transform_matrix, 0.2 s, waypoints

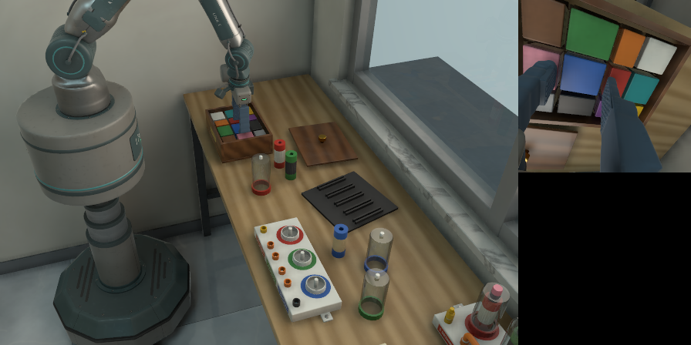R 497 60 91, -4 17 -98, -21 96 17, 61. Base. Camera 436 -1393 1000, 7 78 -62, 100 -10 -1
matrix: -0.978 -0.205 -0.043 0.497 -0.210 0.963 0.169 0.060 0.007 0.174 -0.985 0.091; gripper: 0.061
base: 0.000 0.000 0.000

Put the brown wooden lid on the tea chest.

matrix: -0.978 -0.206 -0.043 0.496 -0.210 0.963 0.168 0.060 0.007 0.173 -0.985 0.091; gripper: 0.069
